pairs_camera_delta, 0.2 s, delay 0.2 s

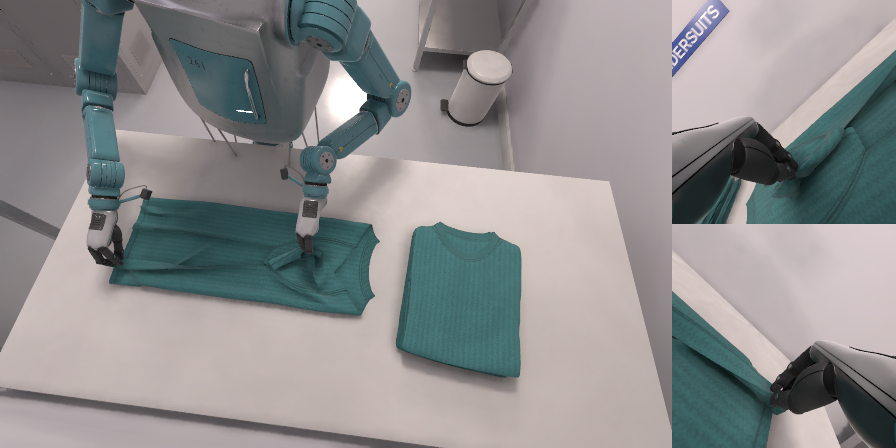R -567 94 841, -6 75 66, -9 66 -75, 0, tips 14 38 125, 22 50 126, 5 49 127. L -76 57 837, -5 69 73, 9 -72 69, 0, tips 12 -43 125, 22 -48 125, 4 -51 126. Base. Camera 860, 1 -40 -92

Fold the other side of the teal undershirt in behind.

R: position x=-1 y=-1 z=+14 rotation rx=+0.1 ry=+0.1 rz=+0.0 thumb thumb_x=+5 thumb_y=+34 thumb_z=-16 index index_x=-3 index_y=-19 index_z=-10 middle middle_x=+0 middle_y=-12 middle_z=-7 | L: position x=+6 y=-7 z=+29 rotation rx=+0.0 ry=-0.9 rz=-1.8 thumb thumb_x=+6 thumb_y=-31 thumb_z=-16 index index_x=-3 index_y=+20 index_z=-11 middle middle_x=+1 middle_y=+12 middle_z=-7 | base forward=+0 left=+0 turn_left=+0.0
